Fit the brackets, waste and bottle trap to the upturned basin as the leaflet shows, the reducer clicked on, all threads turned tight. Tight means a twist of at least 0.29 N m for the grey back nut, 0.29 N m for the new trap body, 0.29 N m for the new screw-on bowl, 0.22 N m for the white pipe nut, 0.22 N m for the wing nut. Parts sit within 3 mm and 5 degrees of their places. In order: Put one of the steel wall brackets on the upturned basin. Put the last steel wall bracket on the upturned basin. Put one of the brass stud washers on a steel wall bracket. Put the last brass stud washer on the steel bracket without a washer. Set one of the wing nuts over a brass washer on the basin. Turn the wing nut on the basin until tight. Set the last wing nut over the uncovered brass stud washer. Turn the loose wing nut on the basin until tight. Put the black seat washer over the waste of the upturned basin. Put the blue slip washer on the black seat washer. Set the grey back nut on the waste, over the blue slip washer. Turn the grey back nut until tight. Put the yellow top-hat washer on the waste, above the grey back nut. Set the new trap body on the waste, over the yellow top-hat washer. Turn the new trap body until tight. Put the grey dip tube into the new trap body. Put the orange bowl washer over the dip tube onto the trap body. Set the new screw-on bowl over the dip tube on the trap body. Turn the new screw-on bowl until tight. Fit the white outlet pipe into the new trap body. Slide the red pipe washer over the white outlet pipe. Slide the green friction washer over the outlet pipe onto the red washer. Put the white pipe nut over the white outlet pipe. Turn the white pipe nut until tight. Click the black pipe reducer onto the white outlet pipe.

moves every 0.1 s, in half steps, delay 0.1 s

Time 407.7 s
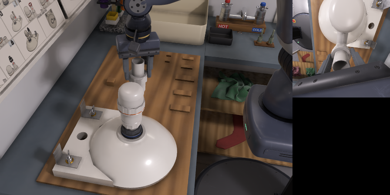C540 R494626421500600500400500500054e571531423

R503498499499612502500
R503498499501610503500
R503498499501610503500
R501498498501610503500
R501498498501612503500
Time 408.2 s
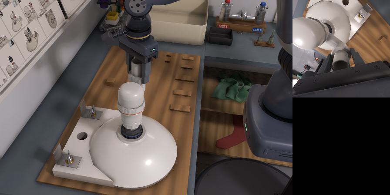C540 R495626421501600500450500586054e571531423

R501498498501612503500
R501498498502612501500
R501498498502610501500
R501498498502612501500
R501498498502612501500
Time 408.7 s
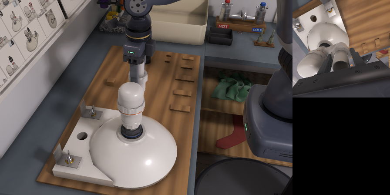C540 R495626421500600499550500587054e571531423

R500498500502612501500
R500498500502610501500
R500498500502610501500
R500498500502610501500
R500498500500610500500
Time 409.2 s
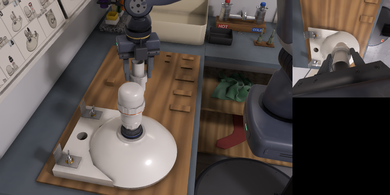C540 R494626421500600500599500511054e571531423

R500498500500610500500
R500498500500612500500
R500498500500612500500
R500498500500612500500
R502498501500604500500
